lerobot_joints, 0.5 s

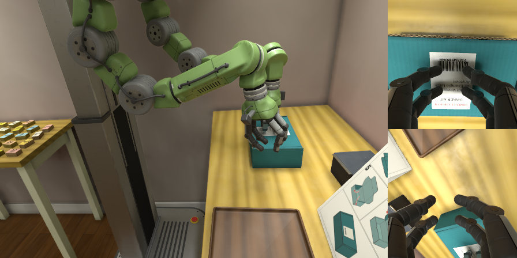R joints 1 -23 45 89 138 122 -15, 465 -203 148, 21 0 -98, -87 46 -19, 27, tips 18 -33 147, 18 11 147, -18 11 146, -18 -32 146. L joints -24 11 24 65 136 125 69, 504 8 99, -2 0 -100, 1 100 0, 30, tips 18 23 147, 18 -23 147, -18 -23 146, -18 23 147. Torso joints 811. Base. Camera 366 -829 521, -15 88 -44, 99 12 -10
{"right_j1.pos": 0.7, "right_j2.pos": -22.9, "right_j3.pos": 45.3, "right_j4.pos": 88.5, "right_j5.pos": 137.6, "right_j6.pos": 122.4, "right_j7.pos": -15.5, "right_grip.pos": 22, "right_thumb_x.pos": 18.4, "right_thumb_y.pos": -32.5, "right_thumb_z.pos": 146.6, "right_index_x.pos": 18.4, "right_index_y.pos": 10.8, "right_index_z.pos": 146.7, "right_middle_x.pos": -18.4, "right_middle_y.pos": 11.2, "right_middle_z.pos": 146.3, "right_ring_x.pos": -18.4, "right_ring_y.pos": -32.3, "right_ring_z.pos": 146.3, "left_j1.pos": -24.1, "left_j2.pos": 11.0, "left_j3.pos": 24.2, "left_j4.pos": 64.7, "left_j5.pos": 136.0, "left_j6.pos": 125.4, "left_j7.pos": 69.3, "left_grip.pos": 24, "left_thumb_x.pos": 18.4, "left_thumb_y.pos": 23.0, "left_thumb_z.pos": 147.1, "left_index_x.pos": 18.4, "left_index_y.pos": -23.3, "left_index_z.pos": 146.7, "left_middle_x.pos": -18.4, "left_middle_y.pos": -23.1, "left_middle_z.pos": 146.5, "left_ring_x.pos": -18.4, "left_ring_y.pos": 23.2, "left_ring_z.pos": 146.7, "t1.pos": 810.9, "forward.pos": 0.0, "left.pos": 0.0, "turn_left.pos": 0.0}

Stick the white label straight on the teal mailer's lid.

{"right_j1.pos": 0.7, "right_j2.pos": -22.7, "right_j3.pos": 45.2, "right_j4.pos": 88.3, "right_j5.pos": 137.7, "right_j6.pos": 122.4, "right_j7.pos": -15.5, "right_grip.pos": 22, "right_thumb_x.pos": 18.4, "right_thumb_y.pos": -32.6, "right_thumb_z.pos": 146.6, "right_index_x.pos": 18.4, "right_index_y.pos": 10.8, "right_index_z.pos": 146.6, "right_middle_x.pos": -18.4, "right_middle_y.pos": 10.7, "right_middle_z.pos": 146.4, "right_ring_x.pos": -18.4, "right_ring_y.pos": -32.2, "right_ring_z.pos": 146.0, "left_j1.pos": -24.9, "left_j2.pos": 8.7, "left_j3.pos": 23.8, "left_j4.pos": 66.5, "left_j5.pos": 136.7, "left_j6.pos": 124.3, "left_j7.pos": 70.6, "left_grip.pos": 24, "left_thumb_x.pos": 18.4, "left_thumb_y.pos": 22.2, "left_thumb_z.pos": 146.8, "left_index_x.pos": 18.4, "left_index_y.pos": -23.7, "left_index_z.pos": 146.7, "left_middle_x.pos": -18.4, "left_middle_y.pos": -23.9, "left_middle_z.pos": 147.1, "left_ring_x.pos": -18.4, "left_ring_y.pos": 22.9, "left_ring_z.pos": 147.1, "t1.pos": 811.0, "forward.pos": 0.1, "left.pos": 0.0, "turn_left.pos": 0.0}
